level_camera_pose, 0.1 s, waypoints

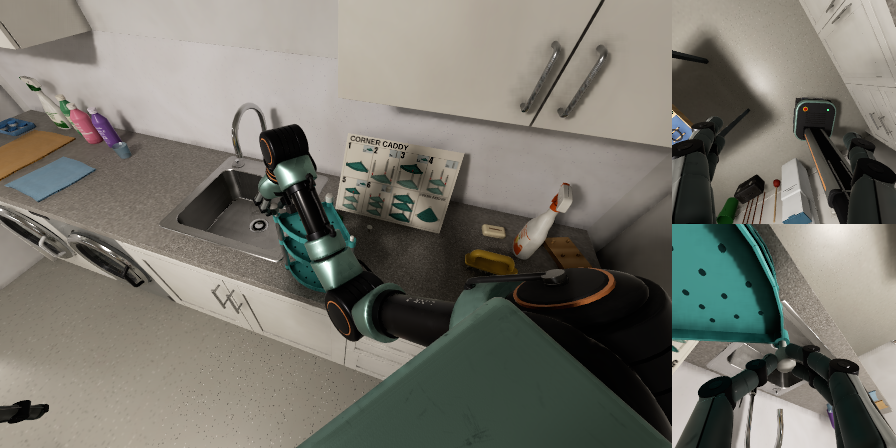R -156 484 497, -26 92 28, -83 -7 -55, 10, tips 0 -15 145, 12 9 146, -12 15 146. L -470 436 12, 0 100 0, 85 0 53, 126, tips 0 75 145, 12 -74 147, -12 -74 147. Base. Head -32 48. Camera 784, 0 74 67, 100 0 0
R461621374474592528417493445010t500500500i500500500m500500500 L382609253500600500585500553126t500500500i500500500m500500500 B500500500 E500500

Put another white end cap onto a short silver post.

R461624374473592528417492445000t500516493i500486494m500484493 L383609253500600500585500553126 B500500501
